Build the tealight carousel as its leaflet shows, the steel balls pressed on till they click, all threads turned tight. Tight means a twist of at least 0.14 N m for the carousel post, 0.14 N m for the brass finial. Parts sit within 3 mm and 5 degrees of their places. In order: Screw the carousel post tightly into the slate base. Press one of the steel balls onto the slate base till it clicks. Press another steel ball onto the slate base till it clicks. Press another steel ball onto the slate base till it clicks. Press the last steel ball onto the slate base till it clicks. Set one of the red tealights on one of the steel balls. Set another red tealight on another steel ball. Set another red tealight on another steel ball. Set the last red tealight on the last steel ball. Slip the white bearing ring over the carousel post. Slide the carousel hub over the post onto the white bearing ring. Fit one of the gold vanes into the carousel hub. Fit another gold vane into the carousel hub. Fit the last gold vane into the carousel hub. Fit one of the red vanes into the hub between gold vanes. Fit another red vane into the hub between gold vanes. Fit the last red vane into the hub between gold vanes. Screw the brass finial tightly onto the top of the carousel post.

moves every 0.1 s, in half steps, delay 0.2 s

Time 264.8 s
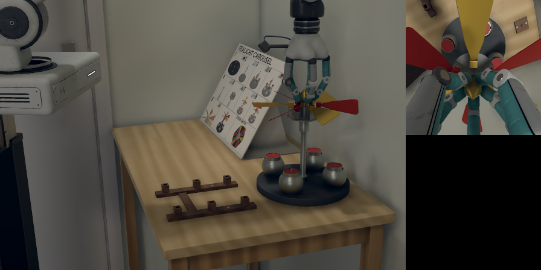C518 R560584583500600500596500529019t500481646i517494646m511514646r491514646l483496646e468477570

R497496498502606501500
R497498498502606501500
R496498499500606500500
R496496499500606500500i485506492m491491493r507487492
R496496499501606498500
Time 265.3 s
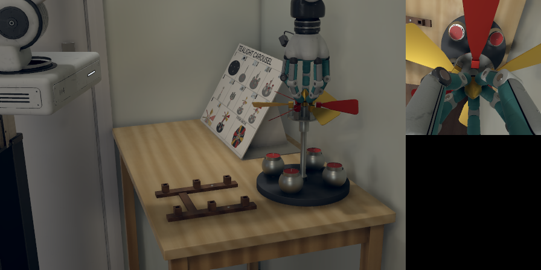C518 R560584583500600500576500436019t500481646i517494646m511514646r491514646l483496646e468477570

R497498498501604498500
R497498498500604500500
R497498498500606500500
R497498501500606500500
R497498501500606500500
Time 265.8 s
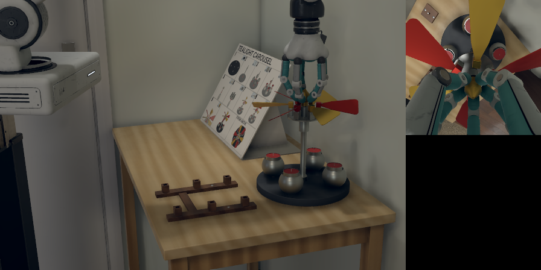C518 R559585583500600500488500401019t500481646i517494647m510514646r490514646l483495646e468477570

R498498499500606500500
R498498499501604498500
R497498498501604498500
R497496498500578500500
R498496499500536500500
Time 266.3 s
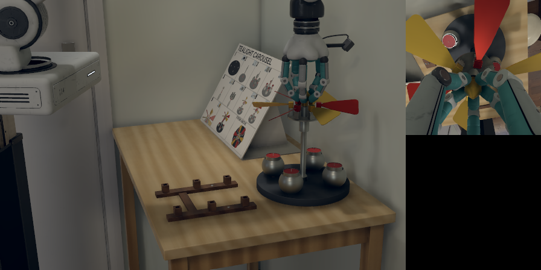C518 R559585583500600500416500446019t500481646i517495647m510514646r490514646l483495647e468477570

Ri485506491m492491494
hold
R498498499500500500500
hold
Rt500506497i489504494m495494496r506491494l512501494
R498496499500498500500t500502499i497501499m498498499r502497499l503500499
R497498498500496500500t500499500i501500500m500501500r499500500l499500500
R497498498500496500500
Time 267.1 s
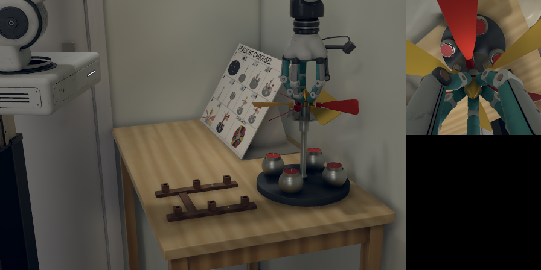C518 R559585583500600500405500470020t500481646i517495647m510514646r490514646l483495647e468477570

R498498499500496500500t500499500m501501500r500500499l499500500
R498498499500494500500i501500500r500501500
R497498498501484498500t500497500i503499500m502502500r499502500l498499500
R497498498501448498500m502502499r498502499
R498498499500412500500t500499500
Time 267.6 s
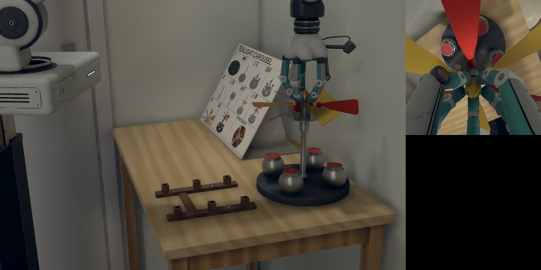C518 R559584583500600500407500464024t500479646i519494647m511516647r489516646l481495647e468477570

R498498499500396500500i502499500m501502500r498502500l498499500
R497498498500394500500t500500501
R497496498500394500500t500499500
R497498498500394500500
R498498499500392500500l500499500
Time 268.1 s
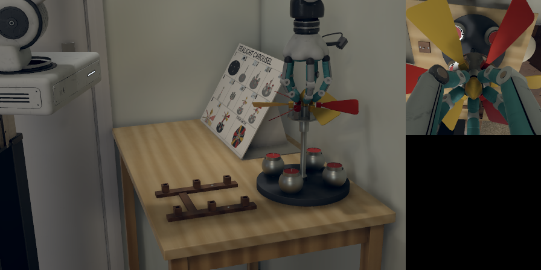C518 R559585583500600500455500411029t500477647i522493647m513518646r487518646l478494647e468477570

R498498499500392500500
R498498499500394500500
R497498498500394500500
R497496498500394500500
R498496496500392500500
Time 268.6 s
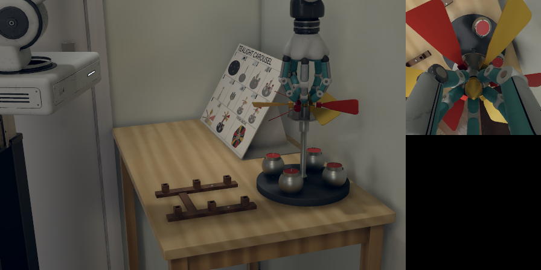C518 R559585584500600500551500414030t500476646i523493647m513519646r486518646l478493647e468477570

R498498496500392500500
R498498499500404500500
R498498499500442500500
hold
R497498498
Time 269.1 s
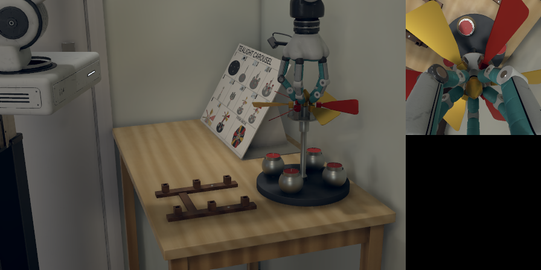C518 R559584583500600500600500494030t500476646i523493647m513519646r486518646l478493647e468477570

hold
Rt500502500i497501499m500499500r501499500l503501499
R498498499501502498500t500504500i494502499m498497500r502497500l506502499
R498498499501504498500i495501500l505502500
R497498498500504500500t500504500i496501500m498496500r502497500l504502500
R497498498500504500500t500504500i500499500m498496500r503497500l499500500
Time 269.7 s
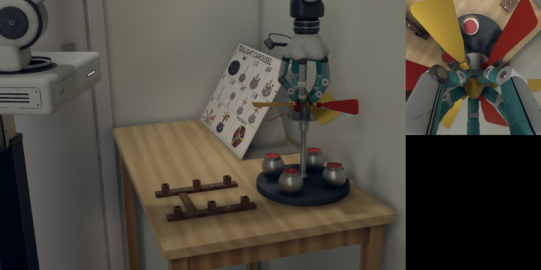C518 R559585583500600500600500503028t500478646i521494646m513518646r487518646l480493646e468477570

R498498499500506500500t500505500m501500500r503497500l499500499
R498498499500506500500t500502499i495502498m498497498r502497499l506501498
R497498498500510500500t500506496i489504495m494492495r505493495l511503495
R497498498500524500500t500509494i485505492m490488492r508488492l516505492
R498498499500554500500t500510494r508488492
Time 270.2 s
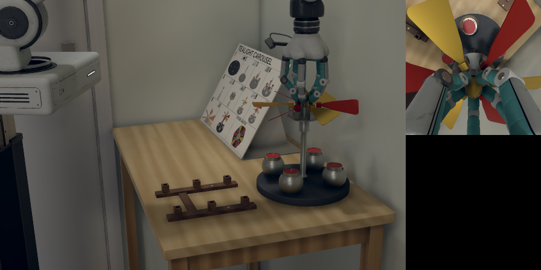C518 R559584583500600500600500497022t500482647i518494647m512516647r489515647l482494647e468477570

R498498499500580500500t500509495
R497498498501592498500r507489492
R497498498501594498500
R497498498502596501500
R498496499502596501500
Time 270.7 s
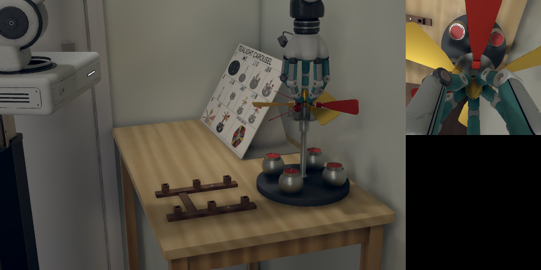C518 R559585583500600500584500446020t500482646i517494646m511515646r490515646l484495646e468477570

R498496499500594500500
R497496498500594500500
R497498498500596500500
R497498498500586500500i487506492r505488493
R497496498500552500500i487508493m488491493l514502493
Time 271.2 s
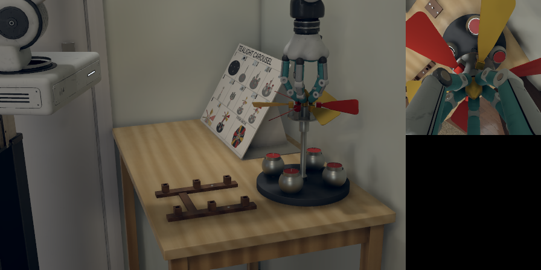C518 R559585583500600500502500400020t500483646i517493646m512514646r491515645l484496646e468477570

Ri488509493r503487494l514500493
Ri488510493m486493493r502486494l515498493
hold
R497498498500506500500i488511492m485493492r501485493l515497492
R497498498500524500500
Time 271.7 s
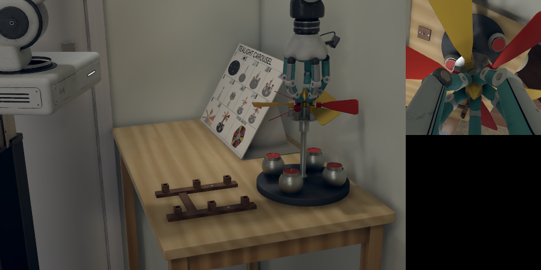C518 R559585583500600500471500404020t500482646i516492646m513513646r492516646l483497646e468477570

R497498498500542500500i489512492m485493492l516497492
R497496498500552500500
R497496498500548500500
R497496498500530500500i490515493m484495493r501485493l517494492
hold
